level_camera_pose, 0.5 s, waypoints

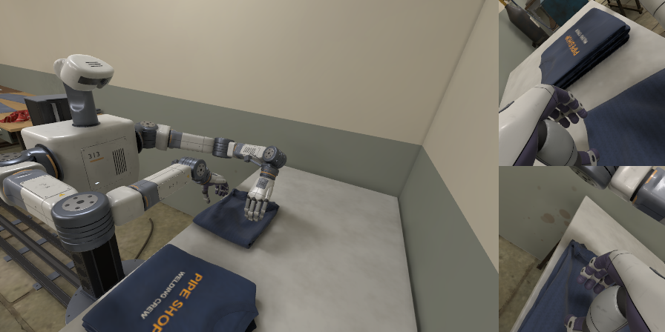R -106 510 775, 7 99 11, 51 -13 85, 46, tips 15 17 124, 21 77 125, 4 77 125, -12 78 122, -27 80 110. L 56 510 682, -3 100 -6, 44 6 90, 46, tips 15 -17 124, 21 -77 125, 4 -77 125, -13 -77 121, -28 -80 110. Base. Camera 615, 4 42 90, 100 -8 0
R474628444507599511551487585046t500500500i500500500m500500500r500500500l500500500 L514627420497600494544506590046t500500500i500500500m500500500r500500500l500500500 B500500500

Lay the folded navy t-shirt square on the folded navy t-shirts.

R463636427500600500550500587046 L505636403500600499549501587046
